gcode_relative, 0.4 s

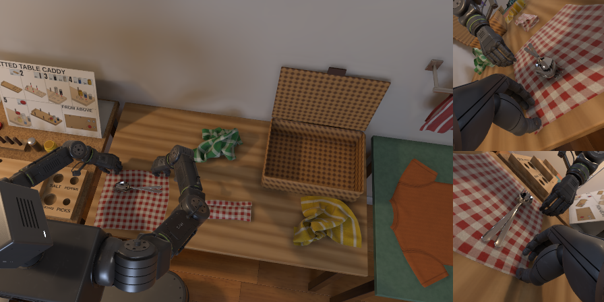R 510 -94 13, 0 0 -100, -2 100 0, 22, tips 12 23 105, 18 57 105, 3 57 105, -10 56 102, -23 58 92. L 490 111 13, 0 0 -100, -14 99 0, 22, tips 12 -22 104, 18 -56 105, 4 -57 105, -11 -55 103, -23 -57 91. Base. Camera -51 -435 1420, 45 6 -89, 15 -99 1

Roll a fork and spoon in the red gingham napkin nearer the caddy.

T1 G91 G1 X-0.1 Y4.0 Z0.2 A0.0 B0.0 C0.0 S7.8
T1 M100 (thumb) -0.2 5.6 0.2
T1 M100 (index) 0.0 -5.5 0.4
T1 M100 (middle) 0.0 -6.0 0.1
T1 M100 (ring) 0.0 -7.2 0.1
T1 M100 (little) 0.0 -6.5 0.0
T2 G91 G1 X0.5 Y-4.4 Z0.2 A0.0 B0.0 C0.0 S8.2
T2 M100 (thumb) 0.0 -4.0 0.1
T2 M100 (index) 0.0 6.9 0.2
T2 M100 (middle) 0.0 6.0 0.3
T2 M100 (ring) 0.0 7.5 0.1
T2 M100 (little) -0.1 5.4 0.0
